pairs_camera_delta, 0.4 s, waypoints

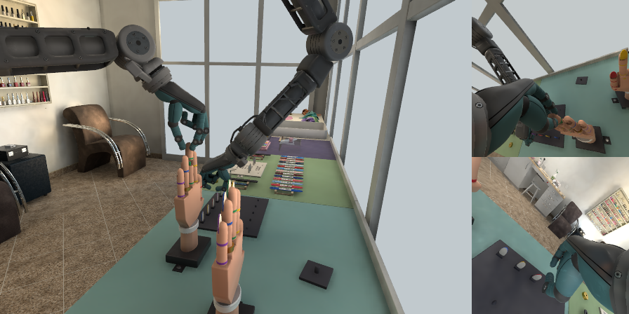R -72 108 893, -5 88 47, -96 -17 21, 6, tips 18 32 106, 18 62 108, 6 44 75, -10 40 66. L -106 -30 620, -3 95 30, -96 6 -28, 7, tips 15 -34 124, 24 -54 126, 6 -58 125, -10 -43 56. Camera 425, 2 -96 -28

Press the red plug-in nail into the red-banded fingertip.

R: position x=-1 y=+12 z=+5 rotation rx=-1.9 ry=+1.4 rz=+0.8 grip=+1 thumb thumb_x=+0 thumb_y=+0 thumb_z=+0 index index_x=+0 index_y=+0 index_z=+0 middle middle_x=+0 middle_y=+0 middle_z=-1 ring ring_x=+0 ring_y=+0 ring_z=+0 | L: position x=+0 y=+0 z=+0 grip=-7 thumb thumb_x=+1 thumb_y=-8 thumb_z=-2 index index_x=-1 index_y=+4 index_z=-1 middle middle_x=+0 middle_y=+7 middle_z=-3 ring ring_x=+0 ring_y=+1 ring_z=+1
